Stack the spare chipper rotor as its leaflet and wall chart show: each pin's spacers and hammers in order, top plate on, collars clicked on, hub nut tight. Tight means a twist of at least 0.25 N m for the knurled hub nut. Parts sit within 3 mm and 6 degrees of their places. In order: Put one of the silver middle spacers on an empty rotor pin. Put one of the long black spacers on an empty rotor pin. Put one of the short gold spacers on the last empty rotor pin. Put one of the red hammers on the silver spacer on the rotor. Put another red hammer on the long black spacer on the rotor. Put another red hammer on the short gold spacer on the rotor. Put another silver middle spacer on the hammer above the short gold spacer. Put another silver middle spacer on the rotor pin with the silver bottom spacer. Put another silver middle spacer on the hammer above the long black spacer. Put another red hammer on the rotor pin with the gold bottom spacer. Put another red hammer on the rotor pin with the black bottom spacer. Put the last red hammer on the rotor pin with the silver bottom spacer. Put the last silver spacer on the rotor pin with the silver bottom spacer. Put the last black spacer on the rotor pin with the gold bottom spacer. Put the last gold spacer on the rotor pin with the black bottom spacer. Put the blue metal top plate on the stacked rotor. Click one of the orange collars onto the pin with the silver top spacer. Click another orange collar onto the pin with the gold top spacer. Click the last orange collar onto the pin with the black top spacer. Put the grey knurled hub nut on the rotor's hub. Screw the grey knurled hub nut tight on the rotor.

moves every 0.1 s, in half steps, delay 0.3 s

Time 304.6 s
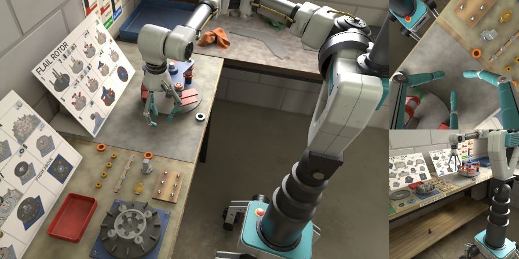C547 R479682425501600500400501503046t500471699i525515699m475514699e535600496

R489534467500506503500
R495516486
hold
hold
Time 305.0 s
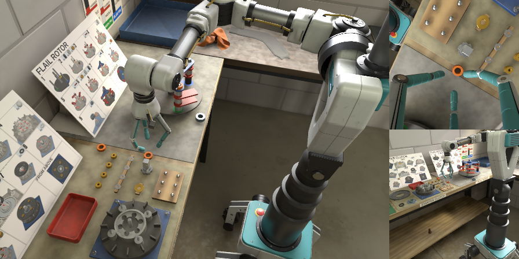C547 R472694409501600500402501519046t500471699i525515699m475514699e527607481

hold
R501514499e497520503
R501532499e497528503
R501544499
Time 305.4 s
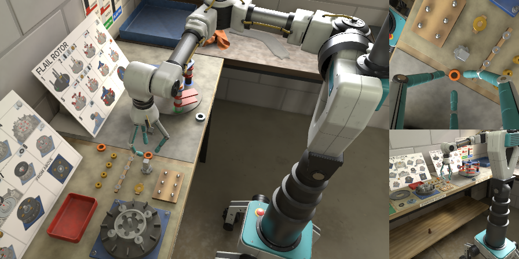C547 R471696408500600500402500520046t500471699i525515699m475514699e526608480

R499540499
R502526496
hold
hold
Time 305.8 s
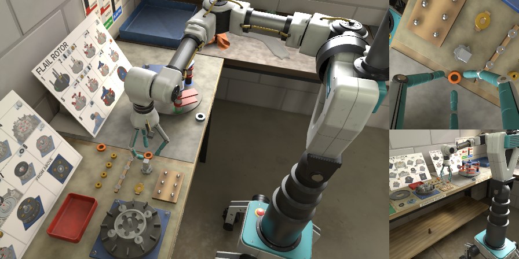C547 R471702408500600500402500520046t500471699i525515699m475514699e526612480

hold
hold
R501500499t500505500i496498500m504498500
Rt500510500i491495500m508495500
Rt500511500i490494500m509495500
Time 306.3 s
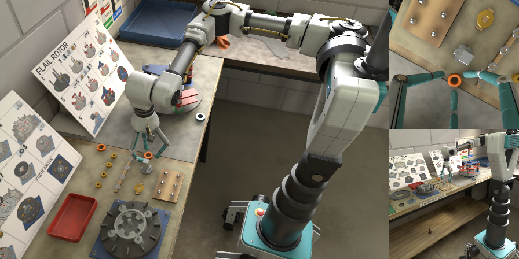C547 R471704408500600500402500520046t500471699i525515699m475514699e526614480

R500500497t500501500i499499500m501500500
Rt500507498i491495497m509495497
Rt500518494i478487491m522487492
Rt500528489i466480484m534480484
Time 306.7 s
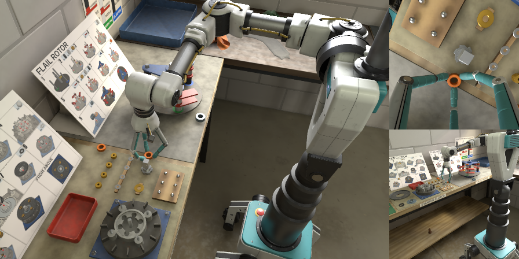C547 R471705408500600500402500520027t500481699i517510699m482510699e526614480

R503496497t500527489
R503490497
R501480499
R503460506i468479483m532479484
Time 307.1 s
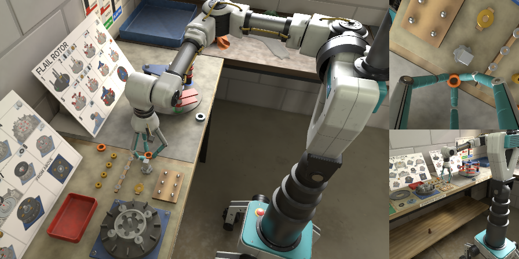C547 R471705408500600500402500520022t500483698i514510698m485510698e526614480

R506442516
R516422542
R527410570e536446567
R536404594
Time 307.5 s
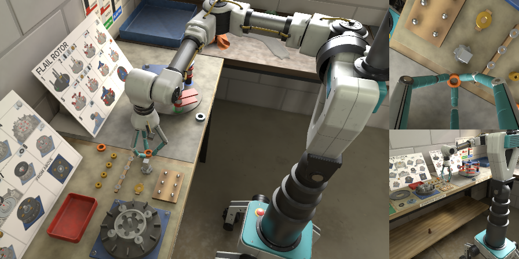C547 R471701408500600500402500520022t500483698i514510698m485510698e526613480

R541406609i469478484
R543410614
R542412616
R542414616e577460584
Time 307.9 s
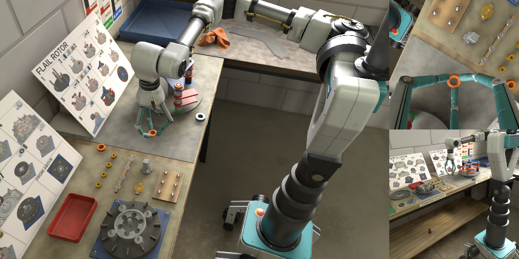C547 R476686421499600500402499520022t500483698i514510698m485510698e531604491

R543416617e583458578
R544422619
R545428623
R549444627
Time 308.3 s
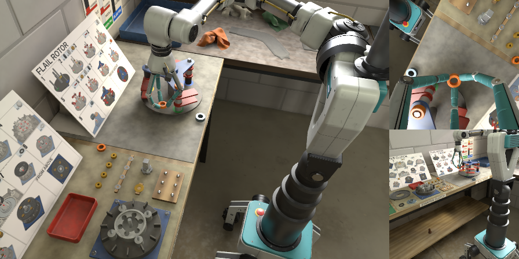C547 R483671441499600500402499520022t500483698i514510698m485510698e544597507

R548458634
R549474639
R550488640e602512557
R550502637e601516550
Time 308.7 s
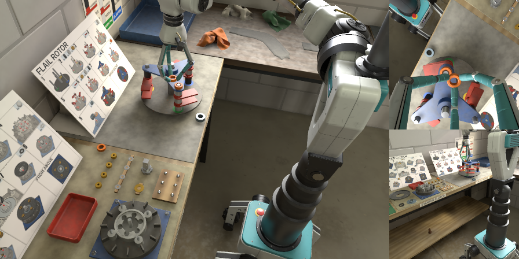C547 R491660463499600500402499520022t500483698i514510698m485510698e560592520

R549512630i469477483m531478484
R541516609
R531518582
R517512546
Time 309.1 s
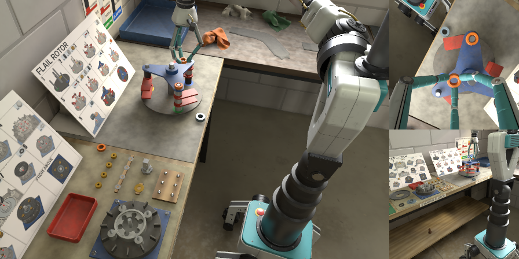C547 R499659487499600499402500520022t500483698i514509698m485510698e578594530

R509506519
R503500503501500499500
hold
hold
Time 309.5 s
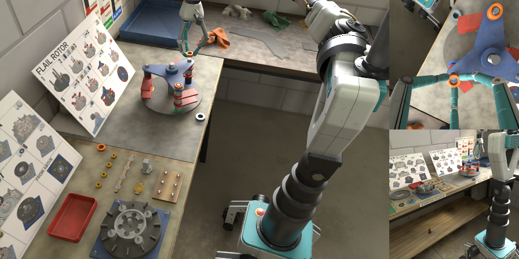C547 R504662501500600500402500520022t500483698i515509698m485509698e589598535

R500510494501500499500
R500522494
R499530496
R499530496
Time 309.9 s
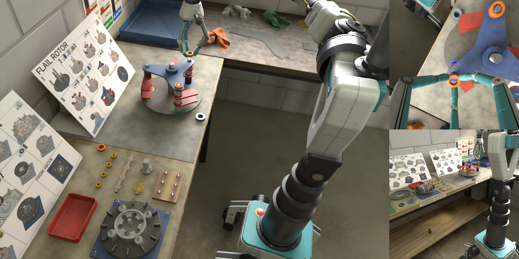C547 R504662501500600500402500520022t500483698i515509698m485509698e589598535

R500526497
R502522496
hold
R503506497
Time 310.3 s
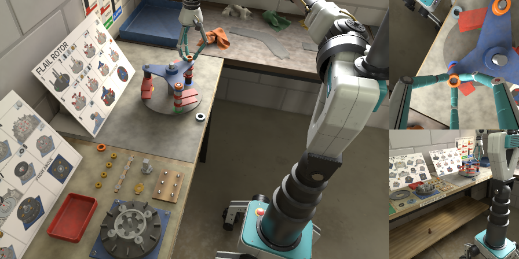C547 R504667501501600500402501519022t500483698i515509698m485509698e588600535

Rt500526490i470478484m531478484
hold
hold
R502498496
R502494496
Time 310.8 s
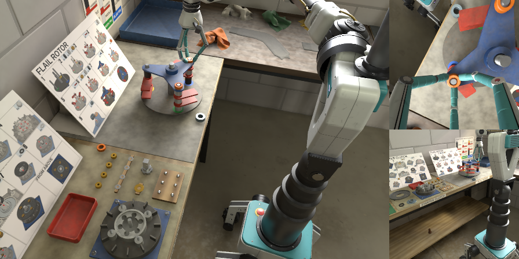C547 R504669501500600501402500519022t500482698i514508698m485509698e588601535

hold
hold
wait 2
Rt500513496i485488494m516488494
R503498497t500501500i500500501m500500501
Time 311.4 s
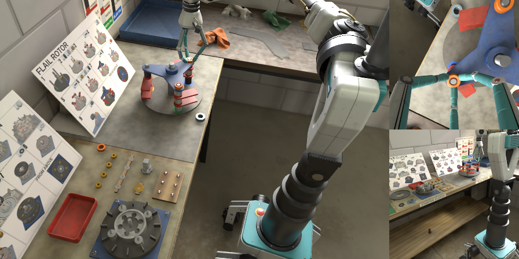C547 R504669501501600500402501519022t500482698i514508698m485509698e588601535

Rt500499500i501500500m499500500
Rt500499500i501500500m499501500
Rt500498499i501500499m499500499
R502494496t500498500i502501500m499501500
R498474491t500492500i508504500m493504500e499486499
R488448481t500493501i508504501
R464430457t500495501m495503501
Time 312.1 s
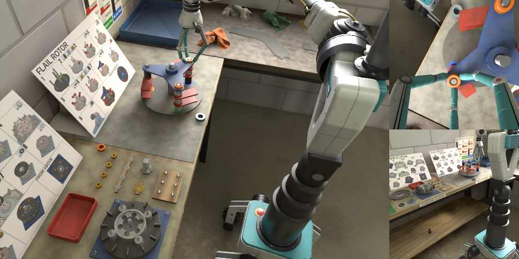C547 R504669501501600500402501519028t500479698i517510698m482511699e588601535

R442428429m498501501
R420448405
R410474390e388474444
R406506386e389490438
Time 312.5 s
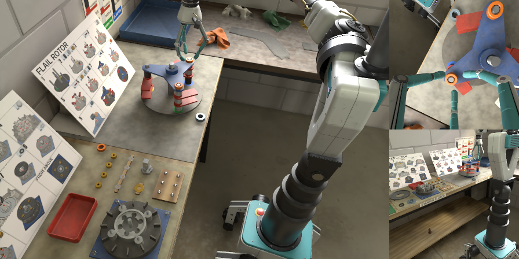C547 R502662499501600500402501520044t500472699i524514699m476514699e585597533

R407528384e393502435
R410546387e398512431
R410554390
R411558392
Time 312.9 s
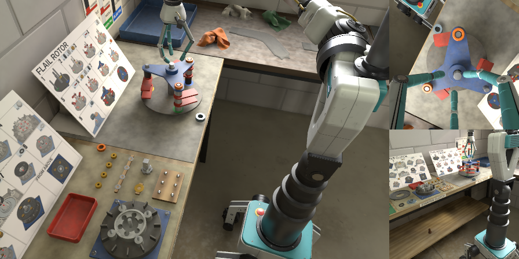C547 R487657482501600501402501520045t500471699i525514699m475515700e567592524

R411560392
R411560392
R411560392e421534399
R411560392e421536388
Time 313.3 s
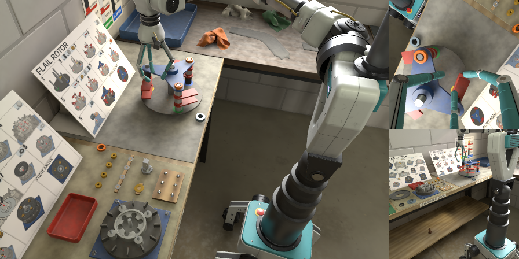C547 R471666463502600501402502520045t500471699i525514699m475515700e548595510

R411558392e430536380
R413560390e434544369
R413558393e441546356
R418558396e451548346
